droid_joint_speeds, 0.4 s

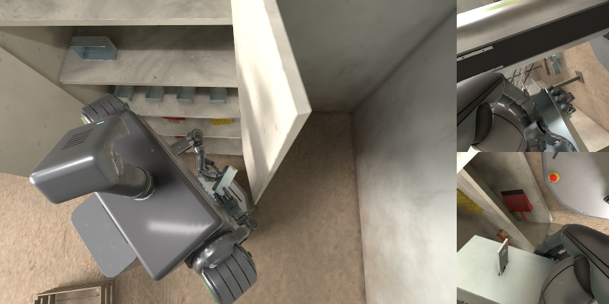R joints -18 -4 55 76 -80 48, 178 3 684, 11 91 39, -12 40 -91, 85, tips 18 6 149, 25 108 149, 5 109 149, -14 110 145, -33 107 130. L joints -17 1 79 -116 104 -24, 203 77 709, 29 -90 -33, 95 30 3, 19, tips 19 -39 147, 29 -75 150, 7 -76 149, -12 -51 67, -26 -50 60. Torso joints 880. Camera 182 -205 1994, 12 25 -96, 75 -65 -8

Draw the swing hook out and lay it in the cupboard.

[0.00, 0.00, 0.00, 0.00, 0.00, 0.00, 0.38, 0.000, 0.000, 0.000, 0.000, 0.000, 0.000, 0.000, 0.000, 0.000, 0.000, 0.000, 0.000, 0.000, 0.000, 0.000, -0.11, 0.22, 0.21, 0.23, 0.09, 0.08, 0.97, 0.000, 0.000, 0.000, 0.000, 0.000, 0.000, 0.000, 0.000, 0.000, 0.000, 0.000, 0.000, 0.000, 0.000, 0.000, 0.000]
